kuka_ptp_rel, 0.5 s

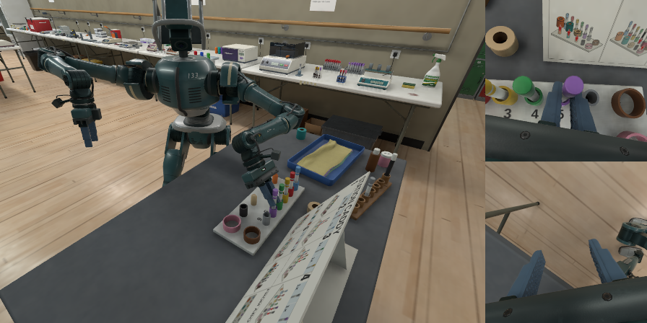R joints 127 57 -117 117 -79 80 -54, 428 -243 913, 18 0 -98, -92 -35 -17, 60. L joints 66 56 -69 96 37 -91 87, 558 418 811, 40 51 -77, 78 -63 -1, 12. Torso joints 257. Base. Camera 1140 371 1333, -83 -8 -55, -10 99 1

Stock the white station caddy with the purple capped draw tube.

L: PTP_REL {A1 -0.83, A2 -0.12, A3 -0.21, A4 -0.33, A5 -0.56, A6 0.81, A7 0.45}
L: GRIP(9.9)
